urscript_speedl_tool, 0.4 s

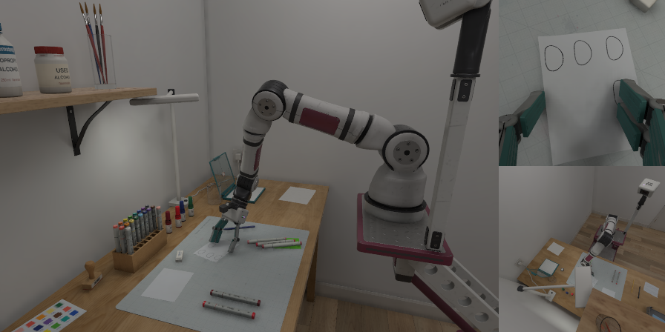R -98 611 1029, -37 87 -32, -74 -7 67, 76. Camera 1384, 0 29 96, 100 0 0

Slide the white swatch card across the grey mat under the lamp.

speedl(in_tool([-0.009, 0.021, -0.003, 0.00, 0.00, 0.00]), a=5)
rq_move(93)
